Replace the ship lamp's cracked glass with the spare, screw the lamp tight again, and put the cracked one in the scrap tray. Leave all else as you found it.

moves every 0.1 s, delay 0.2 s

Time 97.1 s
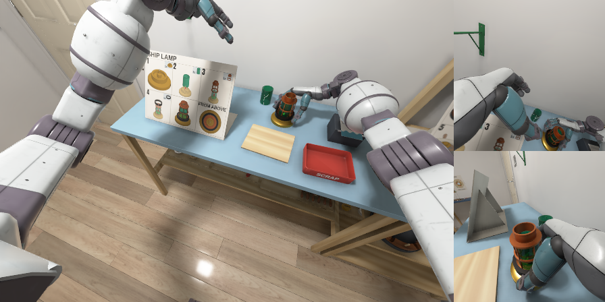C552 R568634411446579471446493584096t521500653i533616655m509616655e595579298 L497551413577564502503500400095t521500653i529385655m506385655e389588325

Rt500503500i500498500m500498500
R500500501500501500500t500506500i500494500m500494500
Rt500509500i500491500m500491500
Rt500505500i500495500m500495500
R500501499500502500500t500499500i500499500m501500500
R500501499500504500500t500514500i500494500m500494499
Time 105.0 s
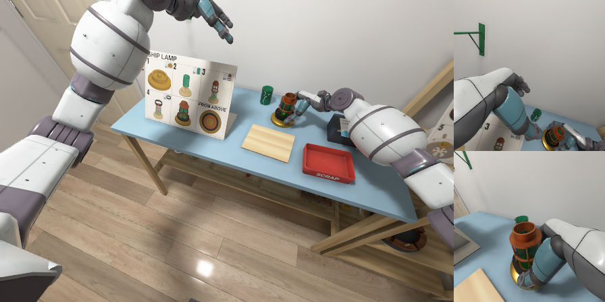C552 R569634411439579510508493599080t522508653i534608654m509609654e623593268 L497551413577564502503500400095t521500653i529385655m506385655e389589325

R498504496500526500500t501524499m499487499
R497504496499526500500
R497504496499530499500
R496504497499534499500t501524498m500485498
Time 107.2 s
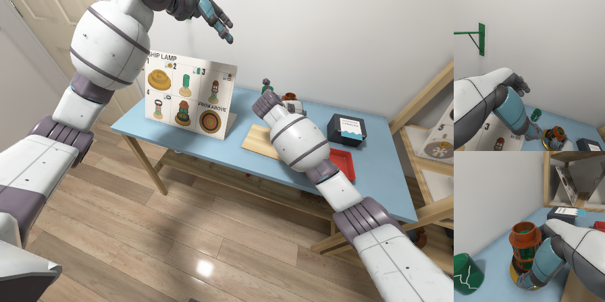C552 R567634410509578561600493494084t522504653i535608654m509609654e585618278 L497551413577564502503500400095t521500653i529385655m506385655e388588325

R504500499500474500500t499495500i500508500m500507500e541498476
R505500500500464500500t499494500i499507500e554493469
R507500500500456501500t499497500i499504500m500503500e562486465
R505500501500453501500e560478467
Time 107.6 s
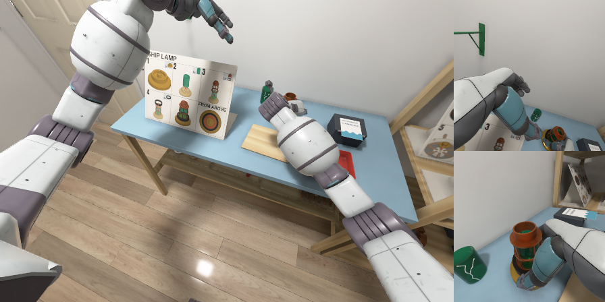C552 R567634410497579561599493513090t522502653i535612655m509613654e593618273 L497551413577564502503500400095t521500653i529385655m506385655e389588324

R505498502501455502500t500501500e553471476
R504498502501459502500t500501500e544467486
R504499502501463502500e535465495
R504497503501468502500
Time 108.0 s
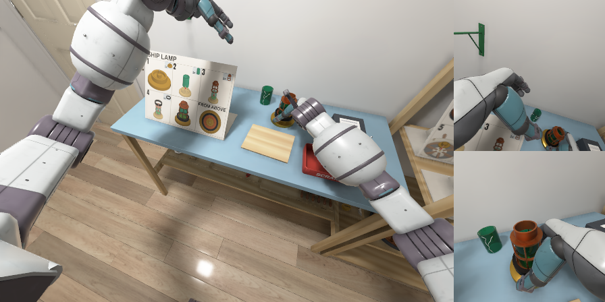C552 R567635411464580548574493567097t521499653i534616655m509616655e615610261 L497551413577564502503500400095t521500653i529385655m506385655e388589325

R504497503501473502500
R503499503500475501500
R502499504500475501500
R502498505500475501500
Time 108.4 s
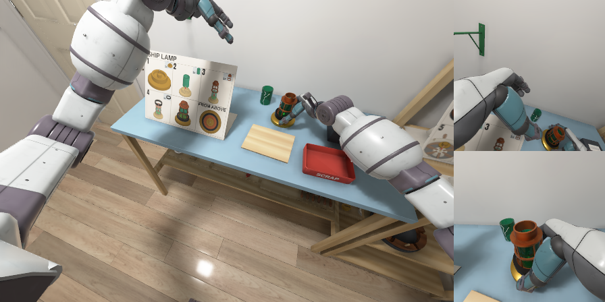C552 R568634410445579527538494592096t521499653i534616655m509616655e626597261 L497551413577564502503500400095t521500653i529385655m506385655e388588325

R502499505500475501500
R501498504500475501500
R500498504501474501500
R500499504501473500500
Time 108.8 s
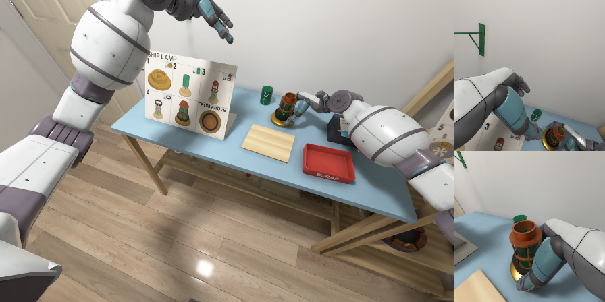C552 R568634411439579507504494600096t521499653i534616655m509616655e624592268 L497551413577564502503500400095t521500653i529385655m506385655e388588325

R499500505500473500500
R499500505500474500500
R499500504500477499500
R499500503500483499500
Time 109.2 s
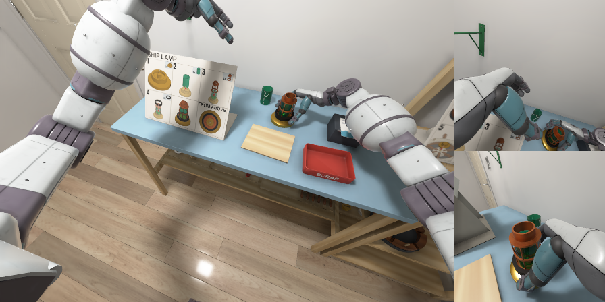C552 R568634411440578485468494595096t521500653i534616655m509616655e611589283 L497551413577564502503500400095t521500653i529385655m506385655e388588325

R500499501500491499500
hold
R502500499
hold
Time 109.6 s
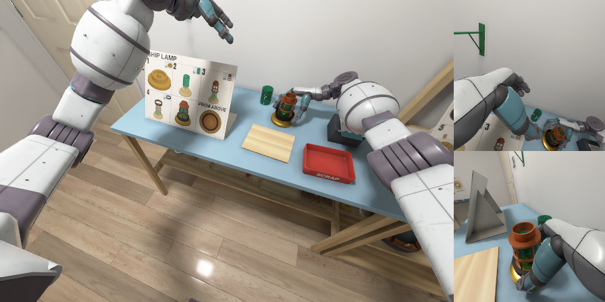C552 R568634411445578471446493584096t521500653i534616655m509616655e595579298 L498551413577564502503500400095t521500653i529385655m506385655e389588324

Rt500502500i500499500m500499500
Rt500505500i500495500m500495500
R500500500t500508500i500492500m500492500
R501500499500501500500t500506500i500495500m500495500
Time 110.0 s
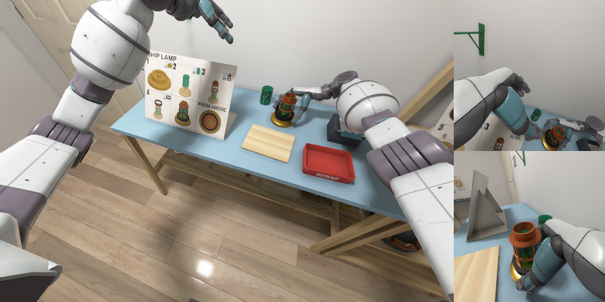C552 R568634411445579471446493584096t521500653i534616655m509616655e594579298 L497551413577564502503500400095t521500653i529385655m506385655e388588325

R501501499t500505500i500495500m500499500
R501501499500502500500t500504500i500497500m500498499
R500501499499503500500t501519500i499490500m499489499
R501502498499509500500t502533497i499483500m499483498
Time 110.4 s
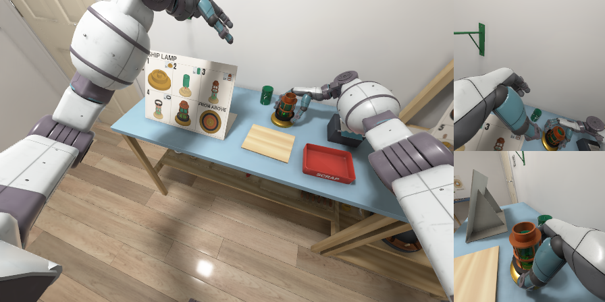C552 R568634411445579471446493584084t521506653i534610654m509611655e596580297 L497551413577564502503500400095t521500653i529385655m506385655e388588325

R502502497500516500500t502537496i498480500m499480498e541523464
R502503496500523500500i498481499m500481497
R502504495500529500500t502535496i498482499m500482497
R501505494499532500500t502532497i498483500m500483498
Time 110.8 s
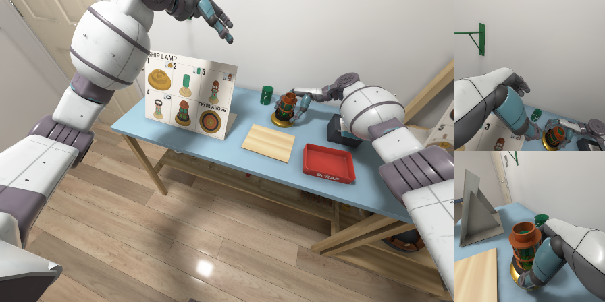C552 R569634411443579478457494590080t521508653i534608655m509610654e605585290 L497551413577564502503500400095t521500653i529385655m506385655e389589324

R500504494499530500500t502530497i498485499m499484498
R499505494499527500500t501528497m499484498
R499505495499525500500m499484498e519507474
R499505495499524500500t501526498i498486500m499485498e511511479
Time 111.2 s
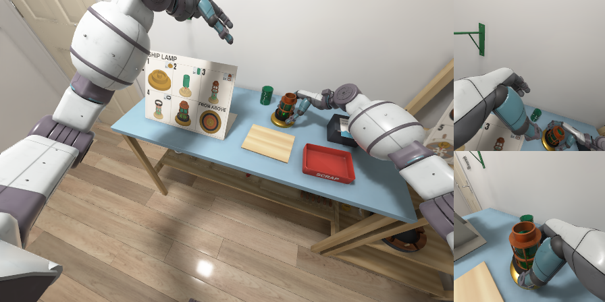C552 R569634411439579502495494600080t522508653i535609655m510610654e622592271 L497551413577564502503500400095t521500653i529385655m506385655e388589325

R498505495499524500500t501525498
R498505495499524500500t501523498m500486498
R498504496499525500500
R497504496499528500500
